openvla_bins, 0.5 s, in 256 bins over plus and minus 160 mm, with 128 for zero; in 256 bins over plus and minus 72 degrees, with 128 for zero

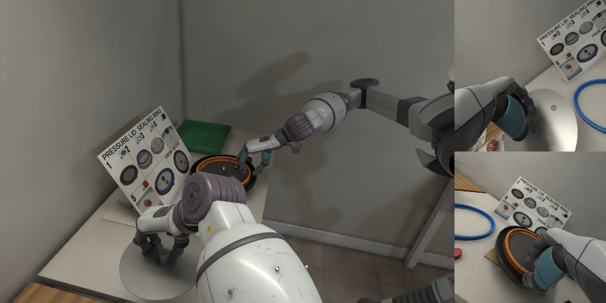R 89 73 1106, -23 82 53, -96 -28 2, 22, tips 22 37 153, 33 80 154, 9 79 155. L -141 227 638, -8 84 53, 94 25 -25, 17, tips 22 -39 153, 33 -78 154, 9 -75 154. Camera 730, 5 -85 -52

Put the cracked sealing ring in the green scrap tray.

124 138 134 128 128 128 51 127 127 128 128 128 128 128 128 128 128 128 128 128 128 128 5 128 128 128 128 128 128 128 128 128
